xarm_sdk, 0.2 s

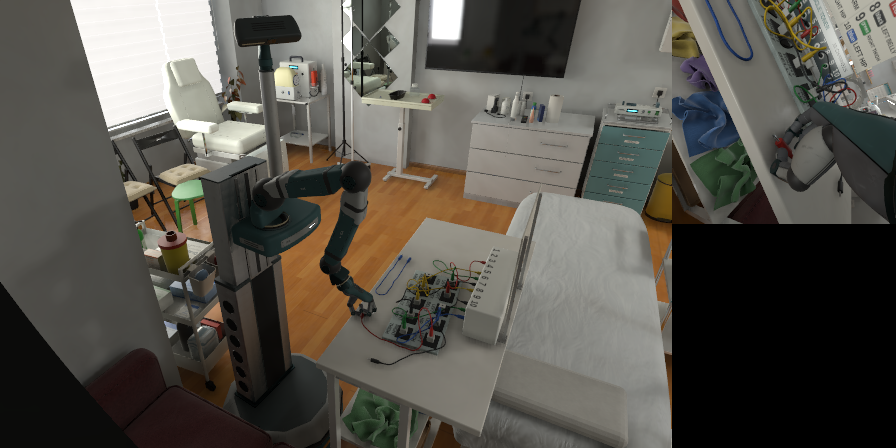R 401 58 846, 11 -21 -97, 89 45 1, 1, tips 18 35 105, 19 58 106, 7 43 66. Base. Camera 1026 -962 1915, -51 71 -49, 82 57 -3
arm.set_servo_cartesian([400.7, 57.6, 845.9, 179.6, 13.7, 116.5])
arm.set_gripper_position(6)
arm.move_thumb(17.8, 35.3, 105.2)
arm.move_index(19.2, 58.4, 105.8)
arm.move_middle(6.5, 43.5, 65.9)
base.move(0.0, 0.0, 0.0)

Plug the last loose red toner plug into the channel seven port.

arm.set_servo_cartesian([399.1, 57.7, 843.2, 179.8, 3.9, 103.0])
arm.set_gripper_position(0)
arm.move_thumb(18.5, 38.0, 104.4)
arm.move_index(19.6, 55.2, 105.4)
arm.move_middle(6.5, 43.5, 64.3)
